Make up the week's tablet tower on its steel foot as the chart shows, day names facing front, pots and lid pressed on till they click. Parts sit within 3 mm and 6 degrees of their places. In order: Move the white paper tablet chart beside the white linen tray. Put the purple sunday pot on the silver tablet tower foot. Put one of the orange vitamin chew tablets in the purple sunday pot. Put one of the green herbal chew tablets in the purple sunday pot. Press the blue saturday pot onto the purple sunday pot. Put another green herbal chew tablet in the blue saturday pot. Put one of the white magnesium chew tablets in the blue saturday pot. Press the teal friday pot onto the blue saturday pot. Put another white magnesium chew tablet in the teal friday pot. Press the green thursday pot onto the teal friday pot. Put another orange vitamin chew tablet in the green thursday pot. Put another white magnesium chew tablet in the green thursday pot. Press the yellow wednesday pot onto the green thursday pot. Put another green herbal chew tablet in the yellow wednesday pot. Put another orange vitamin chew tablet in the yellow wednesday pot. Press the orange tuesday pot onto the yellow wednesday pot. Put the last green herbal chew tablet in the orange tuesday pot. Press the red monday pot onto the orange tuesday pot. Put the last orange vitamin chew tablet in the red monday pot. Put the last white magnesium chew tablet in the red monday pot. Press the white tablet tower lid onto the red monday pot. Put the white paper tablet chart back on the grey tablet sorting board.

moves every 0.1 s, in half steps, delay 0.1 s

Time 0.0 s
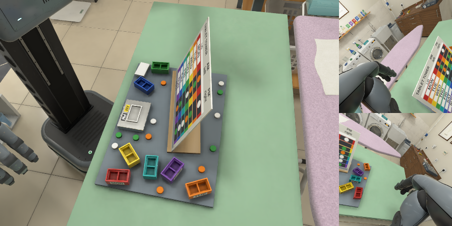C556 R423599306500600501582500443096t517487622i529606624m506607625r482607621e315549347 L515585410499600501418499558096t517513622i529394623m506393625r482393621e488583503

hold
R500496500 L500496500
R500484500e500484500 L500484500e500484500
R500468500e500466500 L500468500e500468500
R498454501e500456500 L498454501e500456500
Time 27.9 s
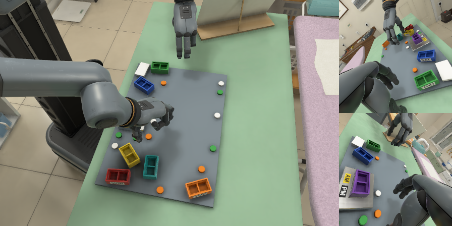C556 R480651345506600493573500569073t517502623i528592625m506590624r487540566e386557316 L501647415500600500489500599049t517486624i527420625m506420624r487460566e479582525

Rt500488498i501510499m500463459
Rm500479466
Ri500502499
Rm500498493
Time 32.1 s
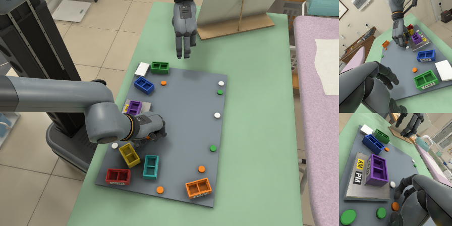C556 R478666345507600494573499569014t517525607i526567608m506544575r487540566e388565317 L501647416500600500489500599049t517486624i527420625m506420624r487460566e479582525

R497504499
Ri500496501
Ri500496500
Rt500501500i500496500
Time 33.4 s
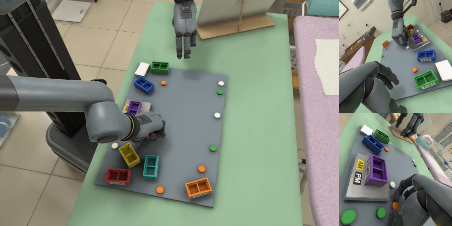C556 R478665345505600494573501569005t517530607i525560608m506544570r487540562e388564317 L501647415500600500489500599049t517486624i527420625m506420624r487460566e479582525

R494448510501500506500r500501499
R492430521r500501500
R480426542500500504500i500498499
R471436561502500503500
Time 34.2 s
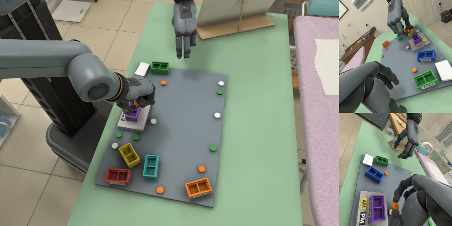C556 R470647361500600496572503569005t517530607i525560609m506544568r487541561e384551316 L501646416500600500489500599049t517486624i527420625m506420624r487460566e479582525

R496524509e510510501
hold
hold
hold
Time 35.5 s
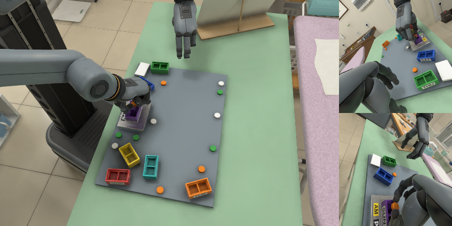C556 R467655366499600496572503569005t517530607i525560609m506544568r487541561e385556316 L501647416500600500489500599049t517486624i527420625m506420624r487460566e479582525

R500502500
hold
hold
R499500503
hold
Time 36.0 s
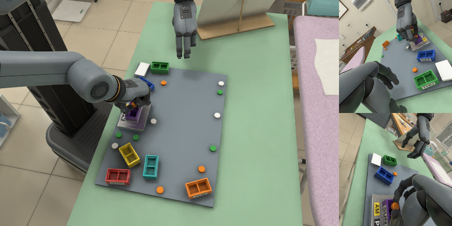C556 R467655365499600496572503569005t517530607i525560609m506544568r487541561e385556316 L501647416500600500489500599049t517486624i527420625m506420624r487460566e479582525

hold
hold
Rt501501500i500499500
Rt500499500i500499500
Ri500501500
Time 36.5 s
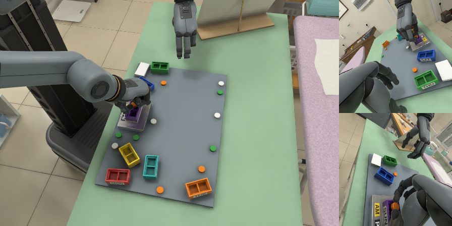C556 R467655366499600496572503569005t517530607i525560609m506544568r487541561e385556316 L501647416500600500489500599049t517486624i527420625m506420624r487460566e479582525

Rt500498500i500502500
Rt500498500i500503500
Rt500497500i500504500
Rt500496500i501508500m500500503r500499502
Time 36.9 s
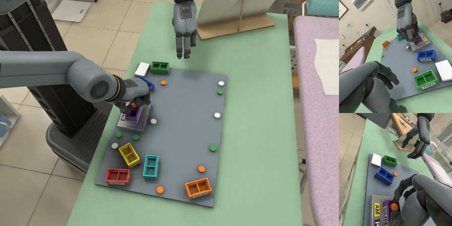C556 R467655366499600496572503569008t517528607i525561608m506544568r487541561e385556316 L501647415500600500489500599049t517486624i527420625m506420624r487460566e479582525

Ri501508500m500500504r500499504
Ri500504500m500500505r500499505
hold
R500494500499502498500i500499500m500500502r500500502
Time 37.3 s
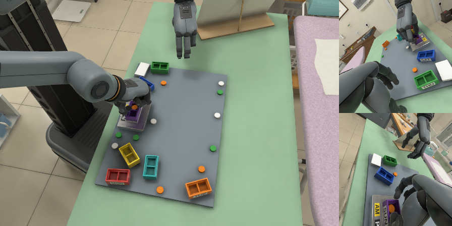C556 R467655366499600496572503569016t517524607i526569609m506544572r487540564e385556316 L501647415500600500489500599049t517486624i527420625m506420624r487460566e479582525

R499486498498504497500
R496482498498516497500m500500501
R495482496498536497500
R493482492498550497500
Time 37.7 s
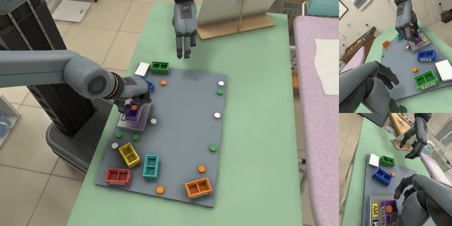C556 R467653366501600495576503565015t517524607i526568608m506544574r487540566e381558315 L501647416500600500489500599049t517486624i527420625m506420624r487460566e479582525

R492482486498558497500
R492486482497562495500
R490492483497562495500
R489498481498562497500
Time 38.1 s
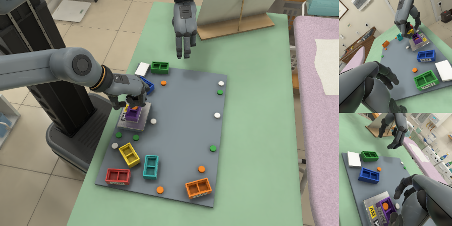C556 R465649363500600493596502529015t517524607i526568608m506544575r487540566e371567314 L501647415500600500489500599049t517486624i527420625m506420624r487460566e479582525

R489500481496560498500
R489502481496560498500e509530507
R490504483497560499500e515528505
R490506483497560499500e521532508
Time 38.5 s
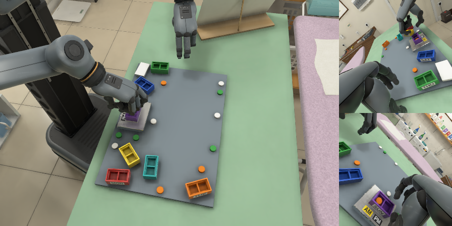C556 R463649359499600491599500483015t517524607i526568608m506544575r487540566e368575315 L501647415500600500489500599049t517486624i527420625m506420624r487460566e479582525

R490508483500560500500e524532509
R486514476500554500500
R478522462498542501500
R474526455498526501500
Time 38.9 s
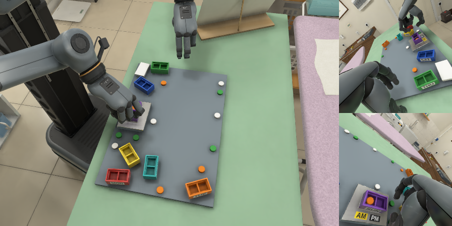C556 R460651354495600493582500443015t517524607i526568608m506544575r487540566e372581317 L501647416500600500489500599049t517486624i527420625m506420624r487460566e479582525

R476526459
R483520471
hold
R499502498
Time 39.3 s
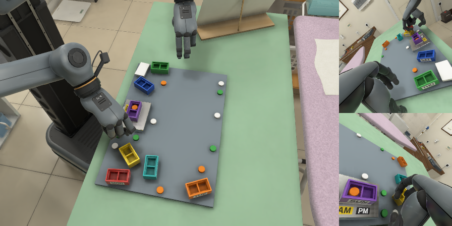C556 R455656346494600493575499434015t517524607i526568608m506544575r487540566e367581317 L501647415500600500489500599049t517486624i527420625m506420624r487460566e479582525

hold
hold
R498520504
R496540505
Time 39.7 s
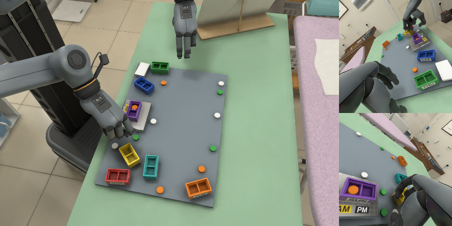C556 R455656345494600492575499434015t517524607i526568608m506544575r487540566e367581317 L501647416500600500489500599049t517486624i527420625m506420624r487460566e479582525

R496544505501500502500e509518507
R499538503
R501528502
R498520501
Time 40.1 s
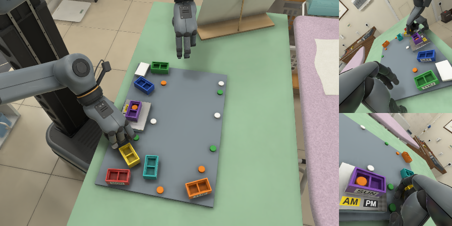C556 R455664346493600493575500434015t517524607i526568608m506544575r487540566e368585318 L501647415500600500489500599049t517486624i527420625m506420624r487460566e479582525

hold
R498506501i500500501
Rt500500501
Ri500500502
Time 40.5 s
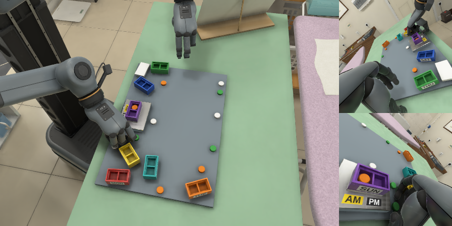C556 R455666346494600493575500434015t517524607i526568608m506544575r487540566e368586318 L501647416500600500489500599049t517486624i527420625m506420624r487460566e479582525

Rt501500501
R497502499i500501502
R497498499
hold
R498502497
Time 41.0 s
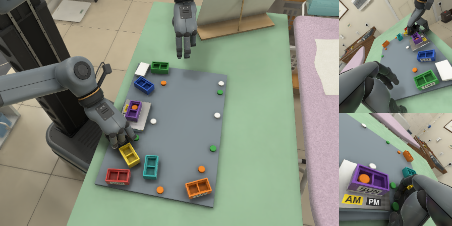C556 R455666347493600493575500434015t518524608i526568609m506544575r487540566e368586318 L501647416500600500489500599049t517486624i527420625m506420624r487460566e479582525

R499506498
R499508498
R497508499
Ri500502501
Rt499500500
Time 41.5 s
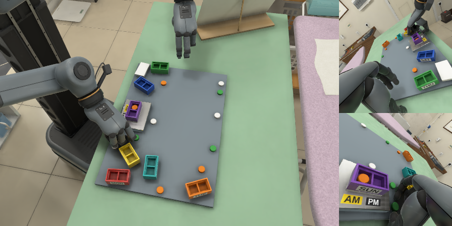C556 R455666346494600493575500434015t518524608i526567609m506544575r487540566e368586318 L501647416500600500489500599049t517486624i527420625m506420624r487460566e479582525

hold
Rt500503500i500498501 L498500497500502500500
Rt500505500i500496500 L485502486500508500500
R498504501i499495500 L468504473500518500500
R498504501i500495500 L448506459500536500500
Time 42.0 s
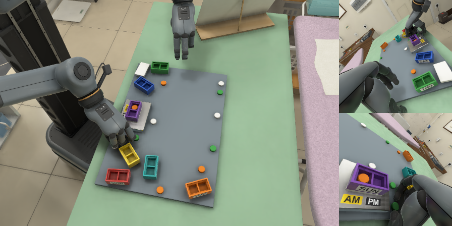C556 R455666346494600493575500434010t517528607i526565608m506544575r487540566e368586318 L499647414500600500493500600049t517486624i527420625m506420624r487460566e479582524

Ri500496501 L434506446500550500500
Rt500501500i500496501 L428506440500558500500
Rt500502500i500496500 L428506440500560500500
Rt500499500i500499500 L429506442500558500500
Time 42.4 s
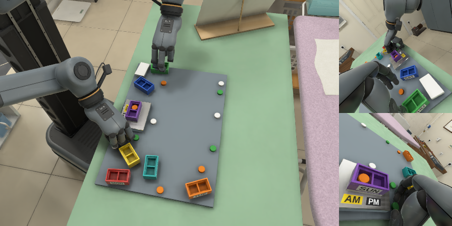C556 R455666346494600493575500434006t517529608i525560609m506544575r487540566e368586318 L485648402500600500531500595049t517486624i527420625m506420624r487460566e484587514

Rt501501499i500499499m500500498r500500499 L431506446500554500500
Rm500500497r500500497 L446504455500540500500
R497502499t501503499i500498499m500500497 L463504468500522500500
R498496501502500499500m500500497r500500497 L481502483500510500500
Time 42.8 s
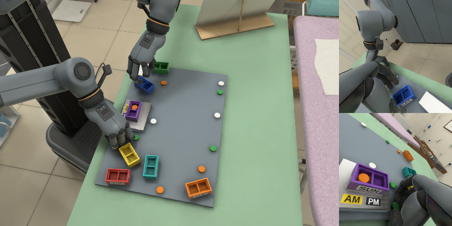C556 R455666346493600493575500434005t518530607i525559608m506544572r487540564e368586318 L472649392501600500562500579049t517486624i527420625m506420624r487460566e488591499

R498488501504500500500 L494500497
R501478502506500499500i500497500m500500497r500500497
R503468501506498499500t500502500i500498500r500501498
R505452504506494499500
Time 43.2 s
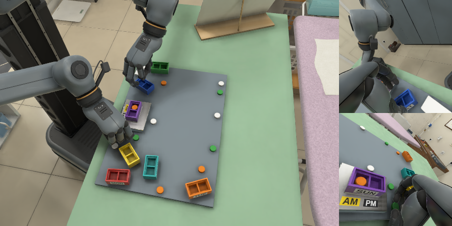C556 R455663347494600496575502434005t518530607i525559609m506544569r487540561e367585318 L470650391501600500564500577049t517486624i527420625m506420624r487460566e489592496

R509434511506488499500e493456488
R520426523504482500500t500503499i500497499e505456488
R529432534503478501500e519470493
R533464541502480499500e530492499
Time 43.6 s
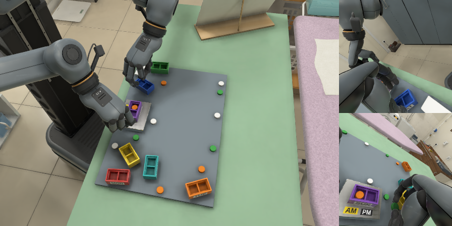C556 R458649350495600499582504442005t517530607i525559609m506544568r487541560e366577316 L470650391501600500563500577049t517486624i527420625m506420624r487460566e489592496

R531502537500486500500e535516505
R521528525500490500500
R511534510500494500500
R503524505
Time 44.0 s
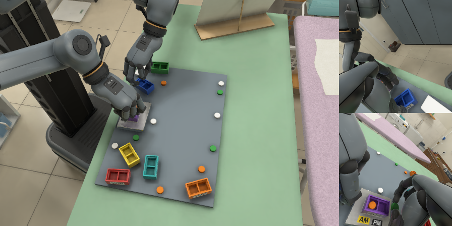C556 R463650357495600499587504451005t517530607i525559609m506544568r487541560e372578316 L470650391501600500563500577049t517486624i527420625m506420624r487460566e489592496

hold
hold
L500500500
L502504499
R503504505 L503520498501500502500
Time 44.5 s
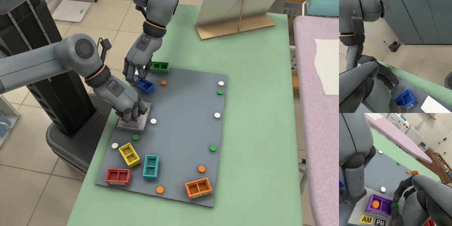C556 R464652357495600499587504451005t517530607i525559609m506544568r487541560e373580317 L470650391501600500563500577049t517486624i527420625m506420624r487460566e489592496

R507506512 L506536499
R508510514 L506540499
R508510509 L504534500500502500500
R503510505 L503526501
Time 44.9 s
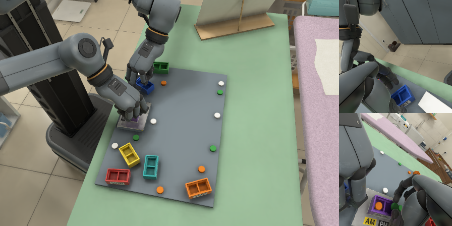C556 R465653359495600499587504451005t517530607i525559609m506544568r487541560e374582317 L471656390500600500564500577049t517486624i527420625m506420624r487460566e488595495

R498508501 L500518500
L497510499
R500500500
hold
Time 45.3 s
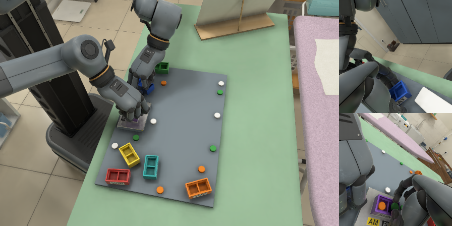C556 R465655360495600499587504451005t517530607i525559609m506544568r487541560e375583318 L471660390500600500564500577049t517486624i527420625m506420624r487460566e487596494

hold
hold
Rt501502500i500498499 Lt500497499i500503500m500503500
Rt500501500i500499500 L500500500501500502500t500494499i500505500m500505500
Rt500499500i500501500 Lt500495500m500505500
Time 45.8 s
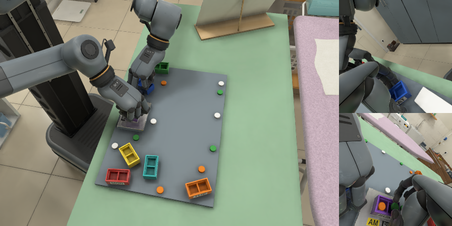C556 R465655360495600499587504451005t517530608i525559609m506544568r487541560e375583318 L471660390500600500564500577047t517485624i526421625m506421624r487460566e487596494

Rt500499500i500502500 Lt500496500i500505500m500505500
Rt500498500i500502500 Lt500497500i500505500m500505500
Rt500497500i500503500 Lt500496500i500505500m500505500
Rt500494500i501507500m500500502r500500502 Li500505500m500505500
